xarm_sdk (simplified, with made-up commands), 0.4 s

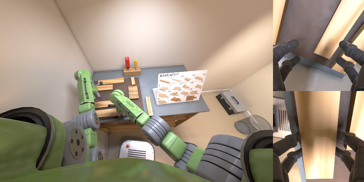R 381 160 41, 0 0 -100, 98 20 0, 56, tips 19 -36 146, 18 37 146, -18 35 146, -18 -35 146. L 469 387 118, 0 0 -100, -80 -60 0, 75, tips 19 46 146, 18 -45 146, -18 -45 146, -18 45 146. Base. Camera 104 9 800, 55 5 -83, 10 -100 0
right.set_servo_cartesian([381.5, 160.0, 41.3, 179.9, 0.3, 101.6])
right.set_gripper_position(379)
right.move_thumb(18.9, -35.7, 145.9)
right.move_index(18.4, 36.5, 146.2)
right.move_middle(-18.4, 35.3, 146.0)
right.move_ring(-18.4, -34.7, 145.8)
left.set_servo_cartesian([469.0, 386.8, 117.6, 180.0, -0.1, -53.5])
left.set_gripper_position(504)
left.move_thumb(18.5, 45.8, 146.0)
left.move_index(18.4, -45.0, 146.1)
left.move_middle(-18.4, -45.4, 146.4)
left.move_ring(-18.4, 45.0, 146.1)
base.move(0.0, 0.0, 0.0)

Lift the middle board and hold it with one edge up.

right.set_servo_cartesian([381.5, 160.3, 93.7, 179.9, 0.3, 101.5])
right.set_gripper_position(278)
right.move_thumb(18.7, -6.8, 136.9)
right.move_index(18.4, -7.5, 130.0)
right.move_middle(-18.4, -6.1, 130.6)
right.move_ring(-18.4, 6.8, 130.4)
left.set_servo_cartesian([468.7, 386.7, 117.8, 180.0, -0.1, -53.5])
left.set_gripper_position(507)
left.move_thumb(18.5, 46.0, 146.0)
left.move_ring(-18.4, 45.3, 146.1)
base.move(-0.1, -0.2, 0.0)
